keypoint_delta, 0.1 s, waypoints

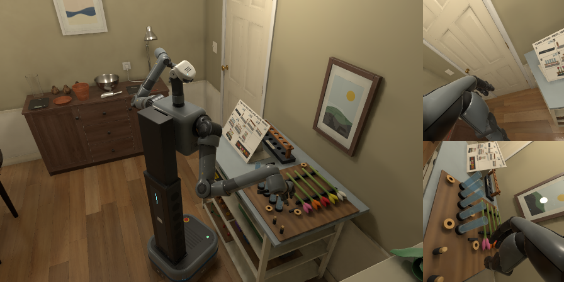R 375 996 963, 39 92 -8, 34 -6 94, 27, tips 17 25 124, 26 69 125, 6 68 124, -13 41 66. L -251 760 1917, 0 100 0, -68 0 -74, 96, tips 17 13 122, 29 -106 123, 6 -107 125, -18 -107 121. Base. Camera 1186, 0 56 83, 100 0 0

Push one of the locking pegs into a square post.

R478545461502496482507499490t500500500i500500500m500500500r500500500 L500500500 B500500500
